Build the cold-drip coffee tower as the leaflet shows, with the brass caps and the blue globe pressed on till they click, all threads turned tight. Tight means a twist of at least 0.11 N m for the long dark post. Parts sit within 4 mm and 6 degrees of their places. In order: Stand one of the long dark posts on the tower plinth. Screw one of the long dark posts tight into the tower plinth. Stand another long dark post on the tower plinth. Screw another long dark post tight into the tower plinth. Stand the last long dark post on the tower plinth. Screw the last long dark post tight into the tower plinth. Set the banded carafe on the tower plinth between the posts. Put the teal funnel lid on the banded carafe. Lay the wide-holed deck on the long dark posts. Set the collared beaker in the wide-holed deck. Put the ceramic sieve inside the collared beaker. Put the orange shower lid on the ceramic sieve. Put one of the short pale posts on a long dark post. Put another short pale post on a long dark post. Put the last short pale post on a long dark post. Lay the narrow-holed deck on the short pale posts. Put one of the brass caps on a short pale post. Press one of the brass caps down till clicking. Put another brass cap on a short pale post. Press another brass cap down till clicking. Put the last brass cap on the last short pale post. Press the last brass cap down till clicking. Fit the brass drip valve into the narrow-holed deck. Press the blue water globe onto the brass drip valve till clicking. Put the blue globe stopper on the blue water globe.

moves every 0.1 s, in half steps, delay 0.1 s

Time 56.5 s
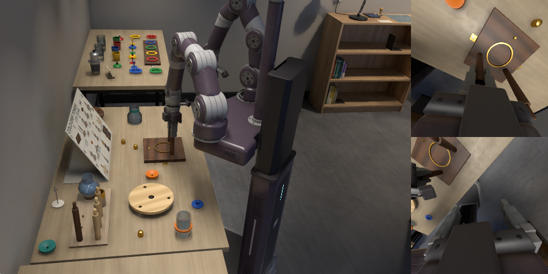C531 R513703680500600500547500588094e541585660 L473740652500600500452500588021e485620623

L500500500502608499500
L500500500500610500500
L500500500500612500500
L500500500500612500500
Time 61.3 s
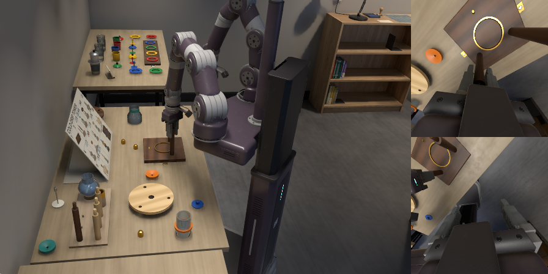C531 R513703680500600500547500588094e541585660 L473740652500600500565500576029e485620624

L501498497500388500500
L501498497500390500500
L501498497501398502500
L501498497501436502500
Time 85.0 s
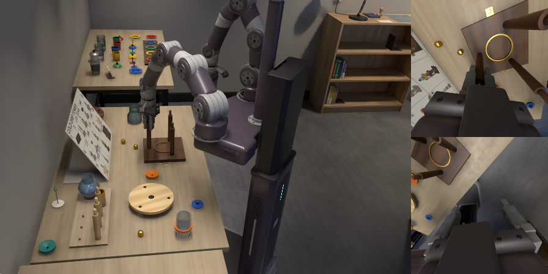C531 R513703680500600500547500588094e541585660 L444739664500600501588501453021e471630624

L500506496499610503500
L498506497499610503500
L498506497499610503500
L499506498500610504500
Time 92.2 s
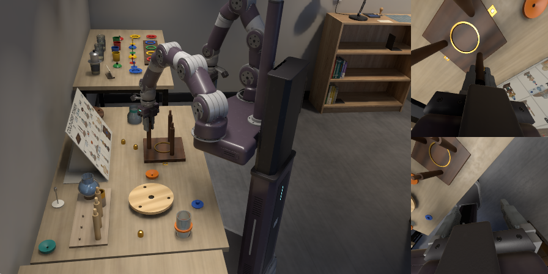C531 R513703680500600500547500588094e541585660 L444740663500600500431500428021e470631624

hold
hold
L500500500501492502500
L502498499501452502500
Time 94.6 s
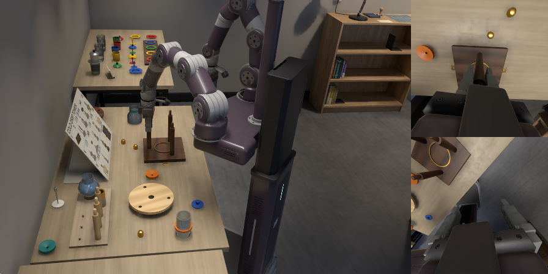C531 R513703680500600500547500588094e541585660 L444740663500600501489499599029e471631624

L501500497500396500500
L503498496500436500500
hold
L502498499500496500500
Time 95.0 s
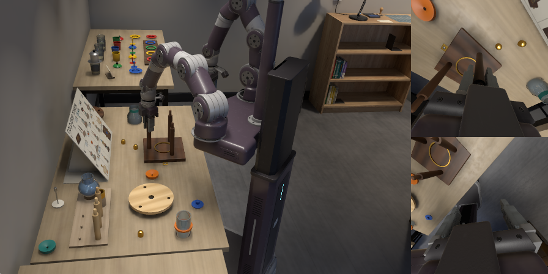C531 R513703680500600500547500588094e541585660 L444740663499600501435499576029e471631624

L500498500500500500471
hold
hold
hold
L501498497500508500500
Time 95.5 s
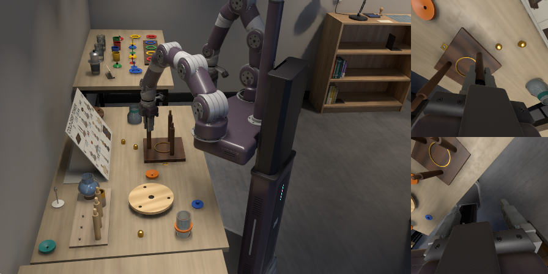C531 R513703680500600500547500588094e541585660 L444740663499600501435499576021e471631624

L501498497500546500500
L501498497500588500500
L501498497500606500500
L499498498500610500500
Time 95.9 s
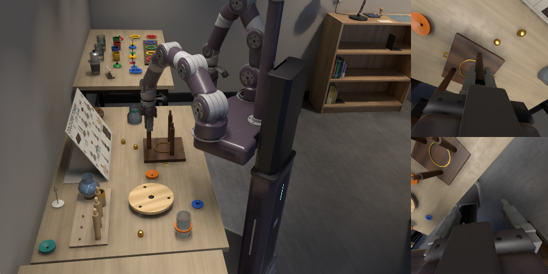C531 R513703680500600500547500588094e541585660 L444740663500600501464499593021e471631624

L499498498500610500500
L499498498499610503500
L500498500499612503500
L500498500498612501500
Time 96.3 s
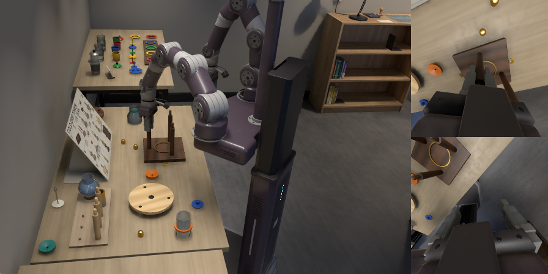C531 R513703680500600500547500588094e541585660 L444740663500600501536499593021e471631624

L500498500499610503500
L500498500499610503500
L500498500499610503500
L500498500499610503500
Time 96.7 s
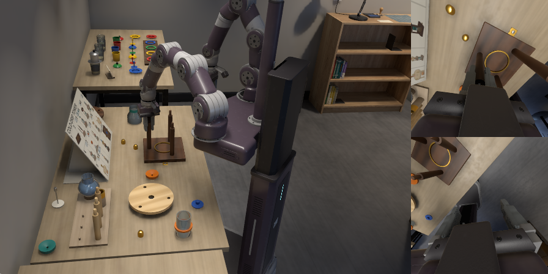C531 R513703680500600500547500588094e541585660 L444740663500600501597500526021e471631624

L500498500499610503500
L500498500499612503500
L500498500499610503500
L502498499499610503500
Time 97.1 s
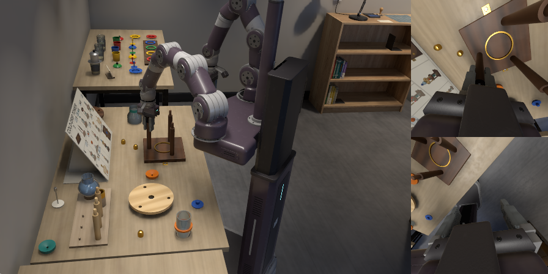C531 R513703680500600500547500588094e541585660 L444740663500600501589500455021e470631624

L502498499499612503500
L502498499499610503500
L502498499499610503500
L502498499502610503500
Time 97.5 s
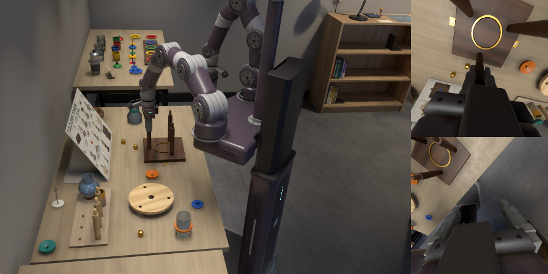C531 R513703680500600500547500588094e541585660 L444740663500600501516501401021e470631624

L502498499502610503500
L502498499501602502500
L502498499501564502500
hold
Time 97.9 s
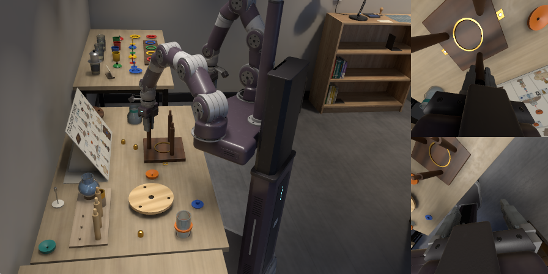C531 R513703680500600500547500588094e541585660 L444740663500600501439501421021e470631624

hold
hold
L501498497501500502510
L501498497501500502508
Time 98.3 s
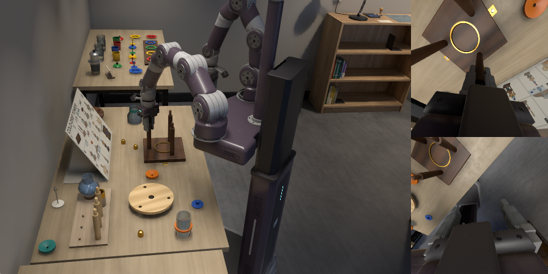C531 R513703680500600500547500588094e541585660 L444740663500600501431501427021e471631624

hold
hold
L502498499500474500500
L502498499500430500500
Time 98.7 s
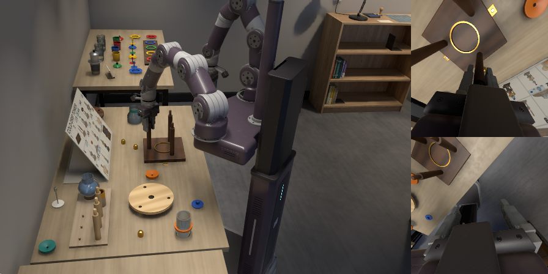C531 R513703680500600500547500588094e541585660 L444740663499600501433500426029e471631624

L499498498503400501500
L499500498503390501500
L501498497500390500500
L502498499500390500500
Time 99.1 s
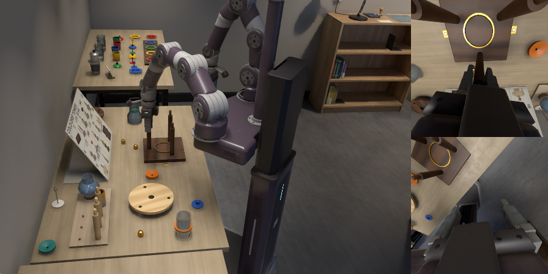C531 R513703680500600500547500588094e541585660 L444740663499600502490501400029e471631624

L502498499502390499500
L501498497502390499500
L501498497502390499500
L501498497502392499500
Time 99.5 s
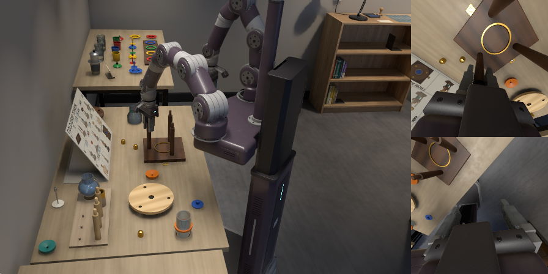C531 R513703680500600500547500588094e541585660 L444740663499600501575502434029e471631624

L502498499500390500500
L502498499500390500500
L502498499502388499500
L501498497502390499500
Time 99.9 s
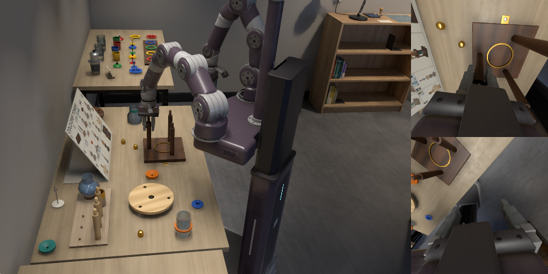C531 R513703680500600500547500588094e541585660 L444740663499600501600501501029e471631624

Re502500499 L499498498502390499500e496496505
L499498498502390499500
L501500497502390499500
L502498499502390499500
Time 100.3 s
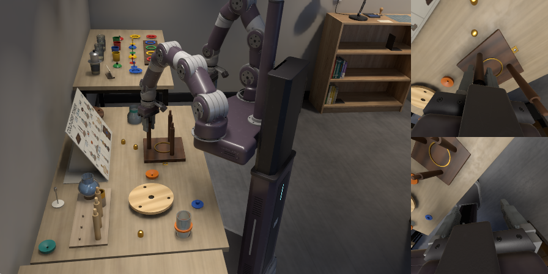C531 R513703680500600500547500588094e542585659 L444740663499600501559500581029e470631624

L502498499502388499500
L501498497500390500500
L501498497500390500500
L502498499502390499500
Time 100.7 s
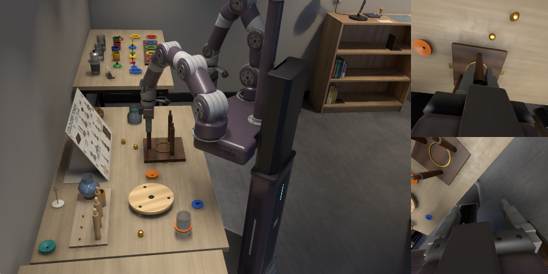C531 R513703680500600500547500588094e542585659 L444740663499600501479499598029e470631624

L502498499502390499500
L501498497502390499500
L501498497500414500500
L501498497500458500500
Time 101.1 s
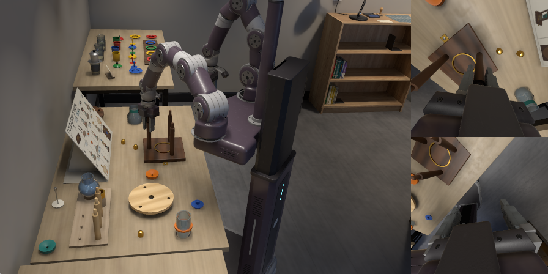C531 R513703680500600500547500588094e542585659 L444740663500600501415499552029e470631624

hold
hold
L500498500501500502471
hold
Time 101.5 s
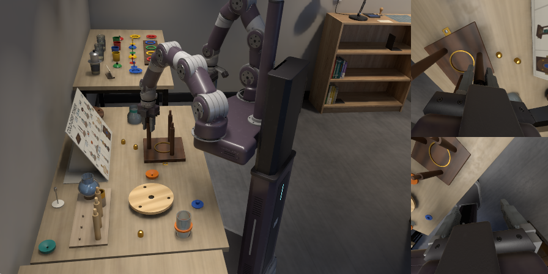C531 R513703680500600500547500588094e542585659 L444740663500600501410499543029e470631624

L501498497
hold
hold
hold
hold
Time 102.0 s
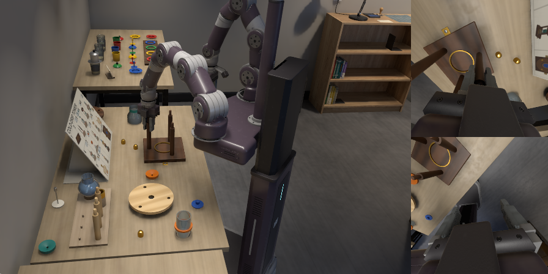C531 R513703680500600500547500588094e542585659 L444740663499600501410499543024e470631624

hold
L502498499500526500500
L502498499500570500500
L502500499500600500500
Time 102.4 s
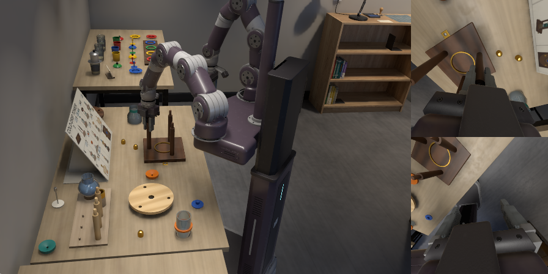C531 R513703680500600500547500588094e542585659 L444740663500600501413499550021e470631624

L501500497501608502500
L501500497501610502500
L502500499499612503500
L500500500499610503500
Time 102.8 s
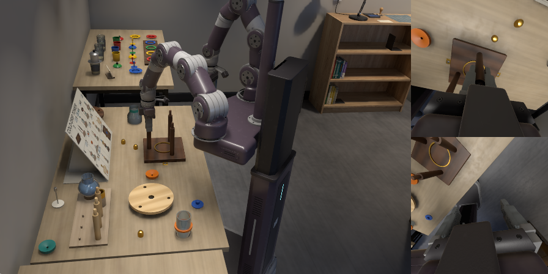C531 R513703680500600500547500588094e542585659 L444740663500600501484499599021e470631624

L499500498499610503500
L501500497501610502500
L502500499501612502500
L502500499499612503500
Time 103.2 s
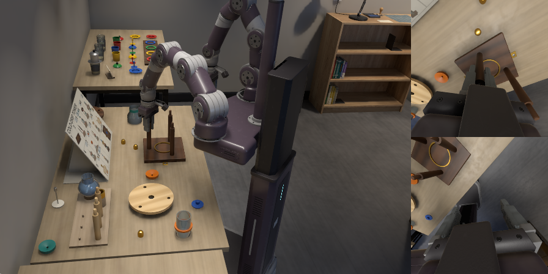C531 R513703680500600500547500588094e542585659 L444740663500600501554499584021e470631624

L500500500499610503500
L501500497501610502500
L501500497501610502500
L500500500499610503500
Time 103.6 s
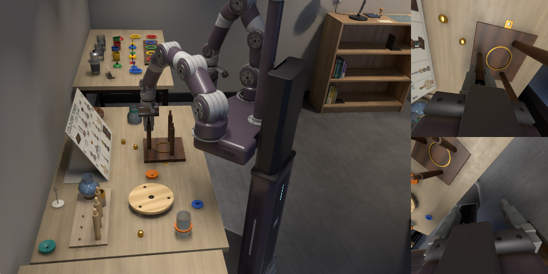C531 R513703680500600500547500588094e542585659 L444740663500600501600500505021e470631624

L500500500499612503500
L501500497499610503500
L501500497499608503500
L499500498499610503500
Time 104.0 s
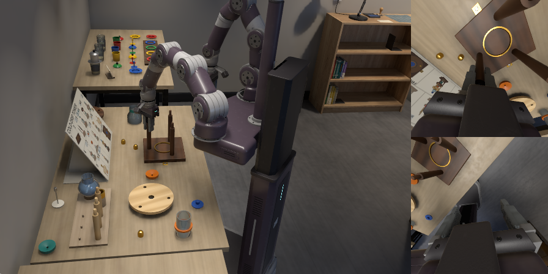C531 R513703680500600500547500588094e542585659 L444740663500600501571501430021e470631624

L499500498499612503500
L502500499501612502500
L502500499501612502500
L499500498501614502500
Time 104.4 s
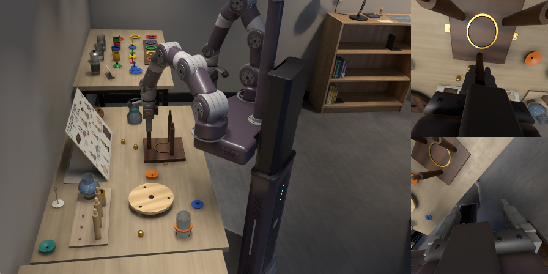C531 R513703680500600500547500588094e542585659 L444741663500600501507501400021e470631624

L499498498500614500500
L502498499500588500500
L502498499500542500500
hold
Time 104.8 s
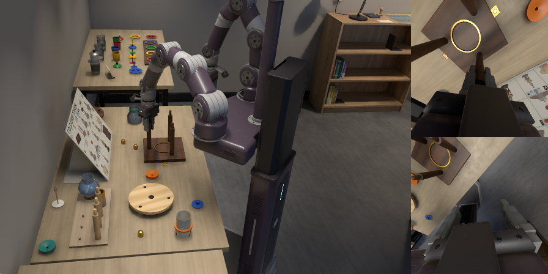C531 R513703680500600500547500588094e542585659 L444741663499600501433500426021e470631624

hold
hold
L502498499500502500513
hold
hold
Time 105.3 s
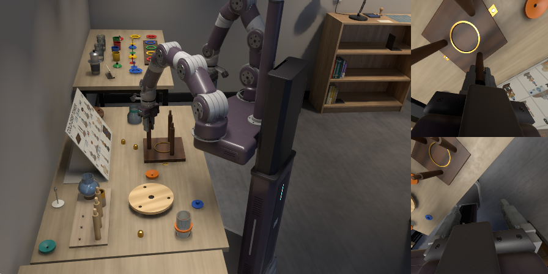C531 R513703680500600500547500588094e542585659 L444741663500600501432500427033e470631624

hold
R498504513500504500484 L501488497
R491516537500508500500 L501468497
R483530564500512500500 L501448497
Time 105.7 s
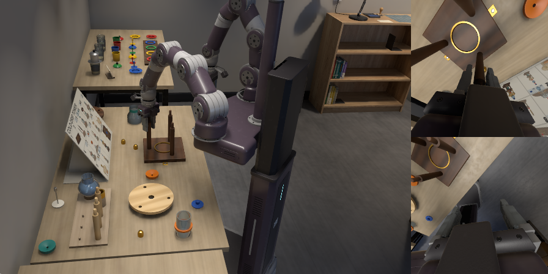C531 R513704682500600500549500587079e541585660 L444739663500600501431500427034e470630624

R479538585500516500500 L501434497
R478542595503518501500 L503428489
R477542598503518501500 L509428475500496500500
R476542596503518501500 L517454449500494500500
